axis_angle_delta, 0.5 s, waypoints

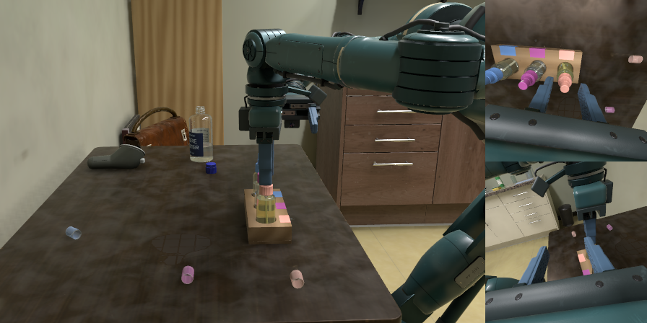R 399 -124 907, 23 94 -25, 97 -24 -1, 58. L 478 -37 849, -1 0 -100, 33 94 -1, 42. Base. Camera 693 735 1111, -21 -93 -29, -98 22 0

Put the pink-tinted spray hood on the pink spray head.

right position: 0.0 0.0 0.0
left position: 0.0 3.7 4.0; rotation: -0.01 0.15 0.99 44.7; gripper: 3.4
base: 0.0 0.0 0.0
